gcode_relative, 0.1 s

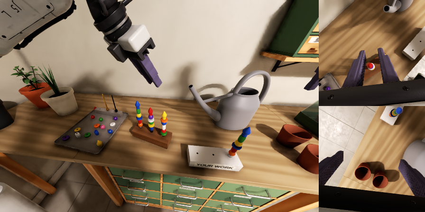R 392 -387 327, 0 0 -100, 94 34 0, 128. L 499 64 306, 42 -36 -83, -65 -76 0, 28. Base. Head 6 35. Camera 158 9 443, 81 9 -57, 10 -99 0

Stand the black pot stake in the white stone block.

T2 G91 G1 X10.0 Y24.5 Z-5.1 A-0.3 B-0.2 C2.8 S28.4
